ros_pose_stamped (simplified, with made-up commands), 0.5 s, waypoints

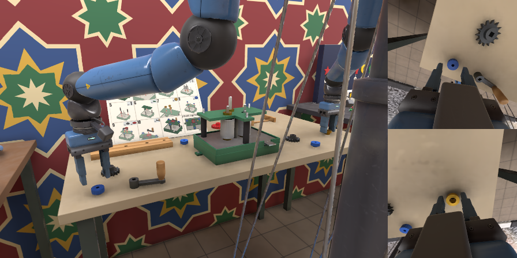R 394 -508 23, 1 0 -100, 0 -100 0, 41. L 308 445 52, 0 0 -100, 26 -97 0, 47. Base. Camera -300 420 337, 88 -37 -29, -39 -92 -2
right_pose: {position: {x: 0.3937, y: -0.5075, z: 0.0226}, orientation: {x: 1.000, y: -0.001, z: 0.003, w: 0.000}}
right_gripper: {position: 0.0411}
left_pose: {position: {x: 0.3075, y: 0.4446, z: 0.0523}, orientation: {x: -0.991, y: -0.130, z: -0.001, w: 0.000}}
left_gripper: {position: 0.0469}
base: {forward: 0.0000, left: 0.0000, turn_left: 0.000}

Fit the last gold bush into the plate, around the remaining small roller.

right_pose: {position: {x: 0.3942, y: -0.5045, z: 0.0308}, orientation: {x: 1.000, y: -0.001, z: 0.002, w: 0.000}}
right_gripper: {position: 0.0000}
left_pose: {position: {x: 0.3076, y: 0.4445, z: 0.0525}, orientation: {x: -0.991, y: -0.130, z: -0.001, w: 0.000}}
base: {forward: 0.0001, left: -0.0002, turn_left: 0.000}
